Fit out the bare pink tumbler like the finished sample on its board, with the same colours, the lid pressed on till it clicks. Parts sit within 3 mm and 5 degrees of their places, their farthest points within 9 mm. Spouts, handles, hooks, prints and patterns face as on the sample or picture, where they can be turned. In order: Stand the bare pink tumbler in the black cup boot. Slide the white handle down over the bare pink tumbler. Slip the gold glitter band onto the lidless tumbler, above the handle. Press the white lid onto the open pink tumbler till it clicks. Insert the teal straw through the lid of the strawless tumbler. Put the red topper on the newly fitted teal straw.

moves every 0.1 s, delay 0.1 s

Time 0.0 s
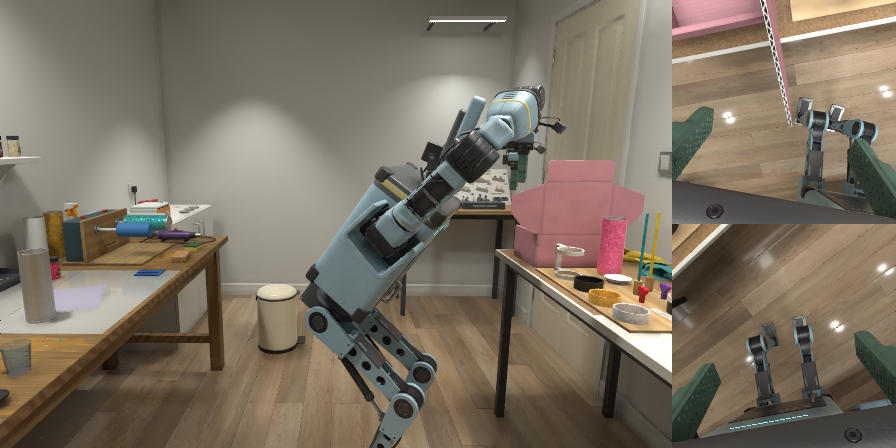C511 R629530561500600500461500408110e579512513 L663545662501600500461500408110e623514723

hold
R500498500 L500498500
R499494500e499495501 L500494500e497493499
R499489501e498489501 L499489500e495486499
R499484501e497484502 L499484500e494480500
R500480500e497481503 L499481500e495478499
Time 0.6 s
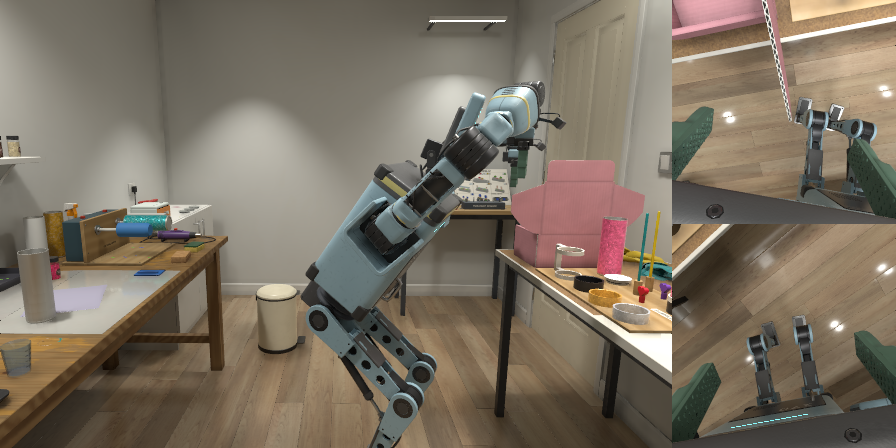C511 R629526561500600500460500408110e579508514 L663541662501600500461500408110e621509722

R500476500e497478504 L500476500e494476498
R500474500500500499500e497477505 L500473500500500499500e494474497
R499475500e497477505 L500475500e495475497
R499479500e497479503 L500480500e497478499
R500481500e498480503 L500481500e497479499
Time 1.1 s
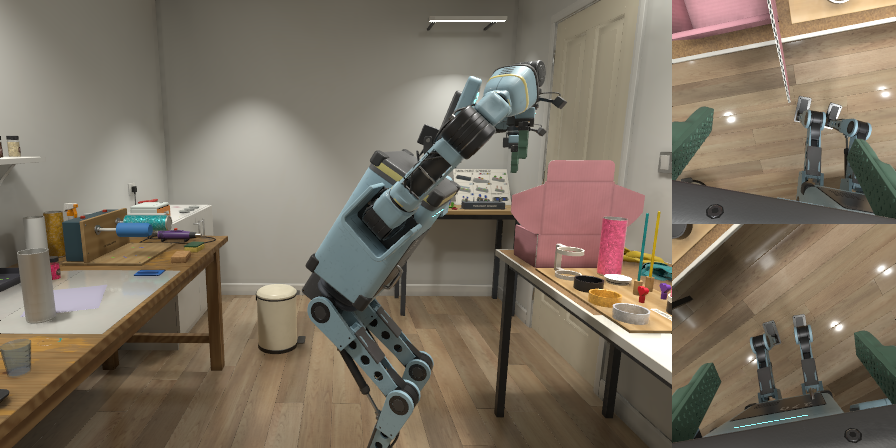C511 R628513561501600500460500408110e577496516 L663528662502600500461501408110e619496721

R501479500e498479504 L500479500e496478499
R500479500e497479503 L500479500e497478499
R499478500e497478503 L500478500e497477499
R499478500e497478503 L500478500e496476499
R499477500e497477504 L499477500e495476499
